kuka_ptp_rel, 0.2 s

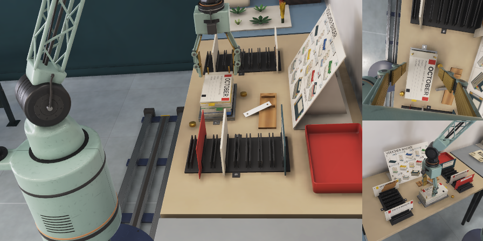R joints 52 26 120 0 34 -53, 412 -497 117, 0 0 -100, 1 -100 0, 116. Torso joints 12. Camera -1107 -678 942, 81 19 -56, 13 -98 -13

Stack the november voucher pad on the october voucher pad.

PTP_REL {A1 3.97, A2 -2.11, A3 2.08, A4 -0.12, A5 0.03, A6 -3.46}
GRIP(76.1)
